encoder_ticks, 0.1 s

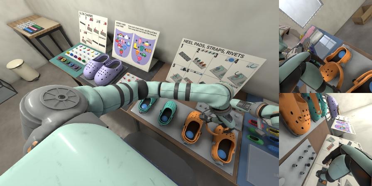R joints 95 62 -122 98 45 4 10, 540 -191 104, 47 -2 -88, 14 99 5, 11, tips 13 22 105, 13 56 105, 5 37 63. L joints 59 7 -53 89 83 -85 11, 378 -157 123, 0 0 -100, -1 100 0, 47, tips 12 2 105, 12 -77 105, 6 -38 53. Torso joints 290. Base. Camera 95 41 594, 43 35 -83, 57 -82 -5
3134,2751,659,3166,2565,2093,2162,11,13,22,105,13,56,105,5,37,63,2718,2127,1448,3061,2998,1077,2178,47,12,2,105,12,-77,105,6,-38,53,290,0,0,2048

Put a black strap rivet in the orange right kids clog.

3136,2692,619,3083,2495,2208,2117,11,13,22,105,13,56,105,5,37,63,2734,2060,1412,3046,2949,1090,2233,32,12,-10,106,13,-65,105,6,-38,53,290,0,0,2048
